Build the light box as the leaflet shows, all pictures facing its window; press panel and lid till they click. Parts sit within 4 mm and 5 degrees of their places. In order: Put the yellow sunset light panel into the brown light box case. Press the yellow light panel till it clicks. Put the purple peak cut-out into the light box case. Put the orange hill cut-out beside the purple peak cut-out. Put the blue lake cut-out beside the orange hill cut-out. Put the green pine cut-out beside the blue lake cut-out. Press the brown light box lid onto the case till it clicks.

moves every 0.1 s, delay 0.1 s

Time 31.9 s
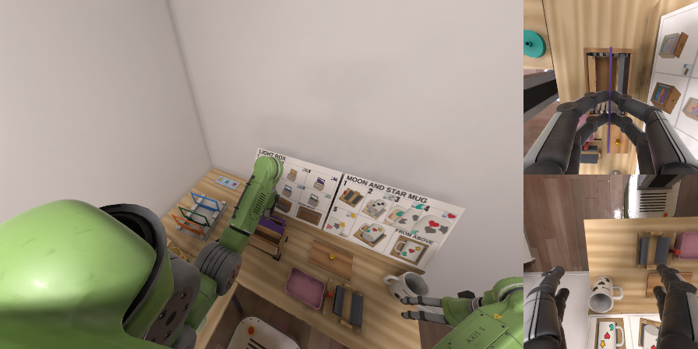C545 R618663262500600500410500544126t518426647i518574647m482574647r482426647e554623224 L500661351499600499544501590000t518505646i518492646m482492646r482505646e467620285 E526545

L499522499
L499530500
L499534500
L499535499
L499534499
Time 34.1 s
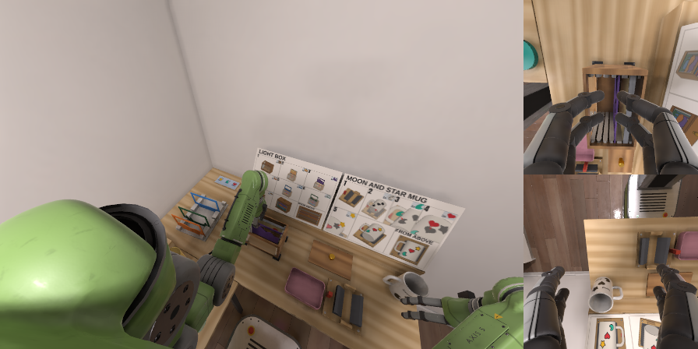C545 R618663262500600500410500544126t518426647i518574647m482574647r482426647e554623224 L486677352500600500543500590019t518517647i518482646m482482646r482517646e462630281 E526545

L447500504500498501500
L447500504
L448500504
L448500504500499501500
L447499504
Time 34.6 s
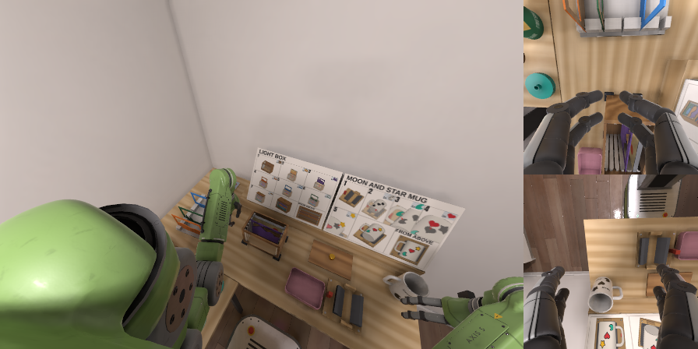C545 R618663262500600500410500544126t518426647i518574647m482574647r482426647e554623224 L458677355500600500541500591023t518519647i518481646m482481646r482519646e456629279 E526545

L447500504500498500500
L448500504
L448499504
L447499504501499501500
L448500504501498501500
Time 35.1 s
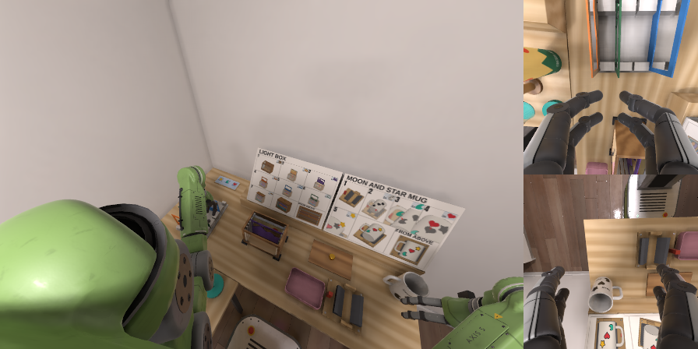C545 R618663262500600500410500544126t518426647i518574647m482574647r482426647e555623224 L431678357501600499539500592023t518519647i518481646m482481646r482519646e450627284 E526545

L449501504
L453507503500499501500
L461514502
L476518501
L490518501
